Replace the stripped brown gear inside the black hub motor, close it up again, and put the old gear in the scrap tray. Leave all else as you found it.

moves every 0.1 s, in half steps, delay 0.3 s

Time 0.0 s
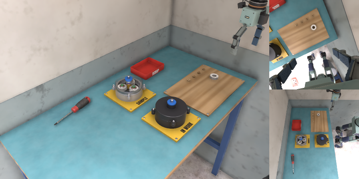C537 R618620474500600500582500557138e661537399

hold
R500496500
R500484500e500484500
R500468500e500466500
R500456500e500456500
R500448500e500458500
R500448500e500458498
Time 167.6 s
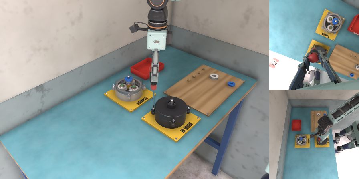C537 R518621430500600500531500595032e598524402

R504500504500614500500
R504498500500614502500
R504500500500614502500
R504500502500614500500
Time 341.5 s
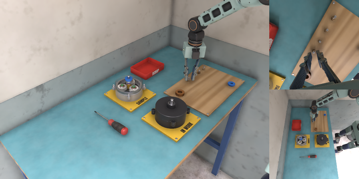C537 R570670497500600500600500502021e612550438

hold
hold
hold
hold
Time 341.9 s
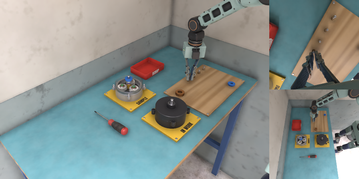C537 R570670497500600500600500502008e612550438

R500494500
R500488500
R500476500
R498466496
R494460482
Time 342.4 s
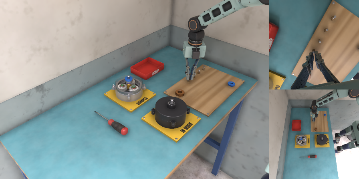C537 R570669497500600500600500502008e612549437

R488462460
R475464436
R467464414e498448454
R463466402
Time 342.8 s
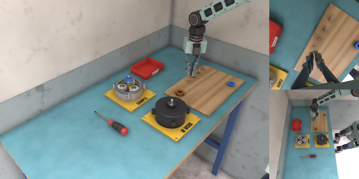C537 R569661493500600500600500502008e613543433

R463466398
R461468398
R463468400
R463468398
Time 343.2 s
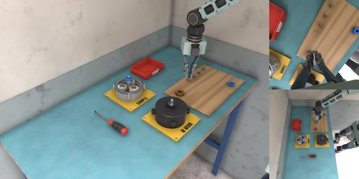C537 R561653473500600500600500502008e611531421

R463468402
R461468400
R463470400
R463478398
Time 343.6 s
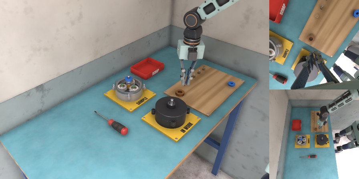C537 R553646451500600500600500502008e609523408

R463488398
R461502398e490492470
R463518404
R469542420
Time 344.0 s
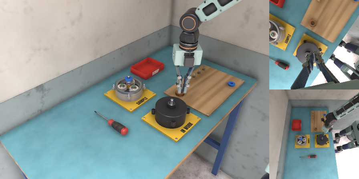C537 R545641429500600500600500502008e608518397

R477560442
R488556466
R494540484500500502500
R498520494
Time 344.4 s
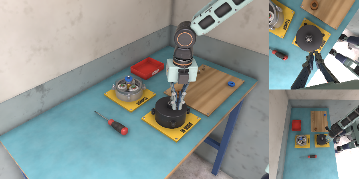C537 R539649411501600500600499502008e601520395

R500506500
hold
hold
hold
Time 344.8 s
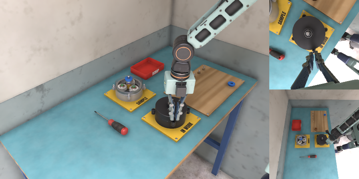C537 R538655409500600500600500502008e598521396

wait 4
R500502500
R500504500
R500508500
R500510498
R500512498
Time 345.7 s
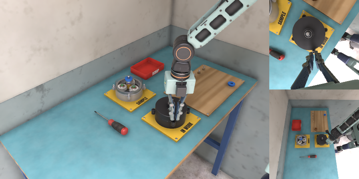C537 R538655409500600500600500502008e598522396

R500512500
R500510500
R500506500
hold
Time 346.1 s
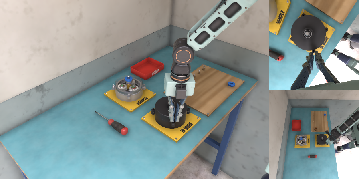C537 R538658409500600500600500502008e596523397

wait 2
R500502500
R500506500
R500510500
R500512500
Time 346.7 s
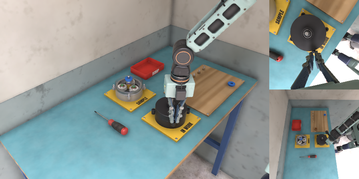C537 R538658409500600500600500502008e596523397

R500510500
R500506500
hold
hold
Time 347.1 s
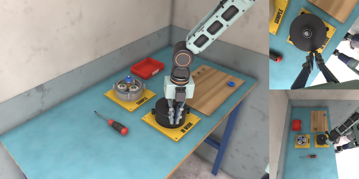C537 R538661409500600500600500502008e595524398

R500502500500500500514
hold
hold
hold
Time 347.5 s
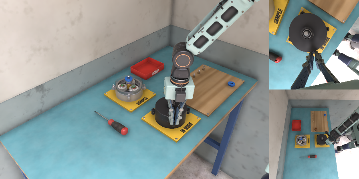C537 R538661409500600500600500502008e594524398

hold
R500500500
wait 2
R500492500
R500482500
R502468502
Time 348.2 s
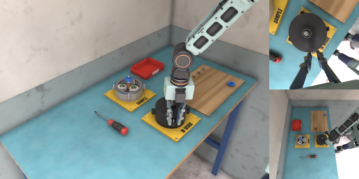C537 R538661409500600500600500502022e594524398

R502454506500498500500
R508444518500490500500
R516444536500482500500
R527458560498474500500
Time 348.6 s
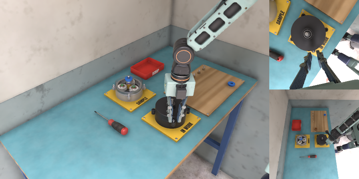C537 R538655410500600500600500502022e598521396

R535476580498464500500e538498534
R541490594500458498500e534506544
R543500598500456498500
R543508596500456500500
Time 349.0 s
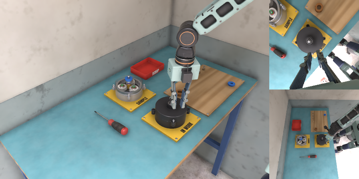C537 R543645422499600500598501522022e607518398

R541512596502456500500
R541516596502456500500
R543520596500454498500
R543522598500456498500
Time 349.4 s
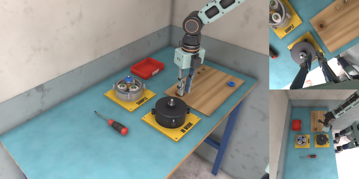C537 R552646443499600499585501552022e613522408

R541522596502456500500
R541522592502456500500
R541522594502458500500e533542556
R541524594502458500500
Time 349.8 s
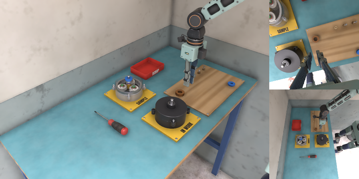C537 R562651464500600499563501577022e618529421

R541528594502456500500
R539530592502456500500
R541530594502458500500
R541532590502460500500
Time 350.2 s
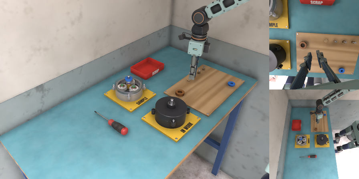C537 R571656484500600499535501594022e624539433

R535532580502464500500
R523524558502472500500
R514516538502482500500
R506506516502492500500
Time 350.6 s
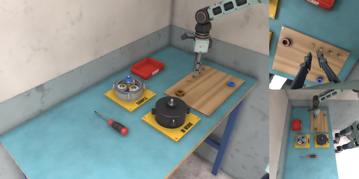C537 R579663503500600499507501600022e628552443

hold
hold
hold
hold
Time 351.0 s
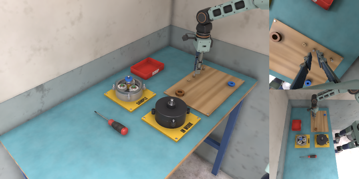C537 R581665508500600500498500600022e629557445

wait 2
R500504500
R500510500
R500516500
R500520500
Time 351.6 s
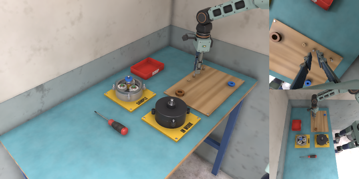C537 R581665508500600500498500600022e629557445

R500518500
R500512500
hold
hold
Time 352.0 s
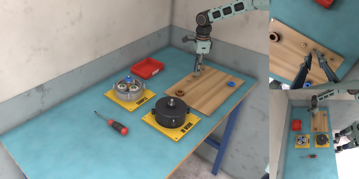C537 R581669508500600500498500600022e628558446

R500500500500500500478
hold
hold
hold
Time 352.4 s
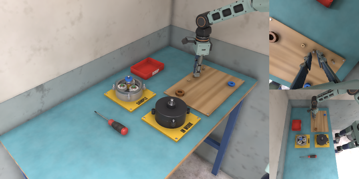C537 R581670508500600500498500600022e628559446

hold
hold
hold
hold
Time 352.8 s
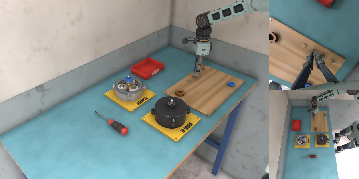C537 R581670508500600500498500600008e628559446

R500496500
R500488500
R500476498
R500468496
R496462486e508476488
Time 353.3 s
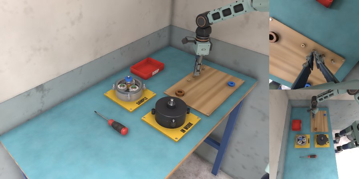C537 R581669508500600500498500600008e628558446

R492464470e510470484
R483464444
R475466418
R473470404
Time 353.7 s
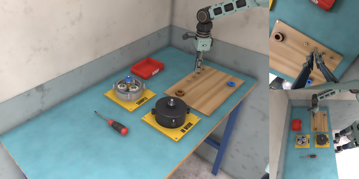C537 R580661505500600500498500600008e630553443

R471474398
R469478398
R469482398
R469486398
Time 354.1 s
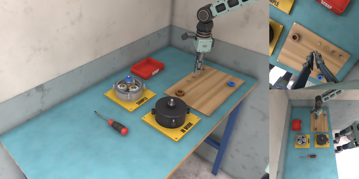C537 R575654486500600501498499600008e630539433

R469488396e490464460
R469488396
R469490398
R469492398
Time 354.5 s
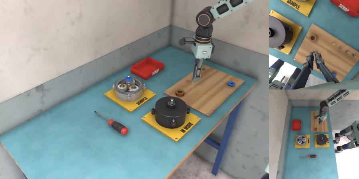C537 R568651463500600501498499600007e627529423

R469496398
R473508410
R479520426
R488524456
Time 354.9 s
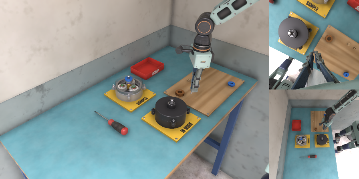C537 R561649441500600501498499600007e622522413

R494524480
R498516494
hold
hold
